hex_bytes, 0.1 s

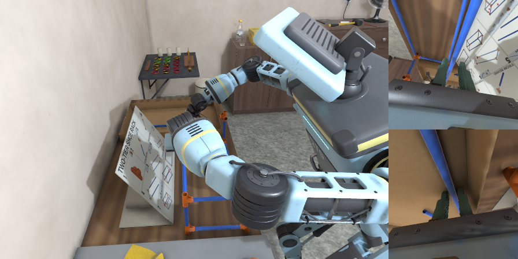R -102 751 1100, -51 86 -3, 5 0 -100, 19. L -56 561 699, -4 86 51, -100 0 -7, 22. Base. Camera 770, -2 55 83, 100 3 0

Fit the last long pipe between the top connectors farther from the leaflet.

800800800800800800D2E800800800800800800CC8800800800
